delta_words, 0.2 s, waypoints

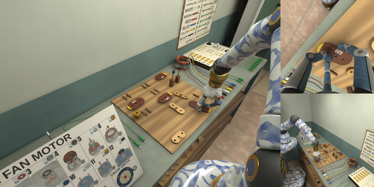R 353 607 594, -1 100 0, -85 -1 53, 45, tips 0 8 130, 35 21 146, -36 21 147. Base. Camera 632, 0 65 76, 100 0 0

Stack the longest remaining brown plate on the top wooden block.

R right 0 close 5t500493503i496498500m505497500 B500500500
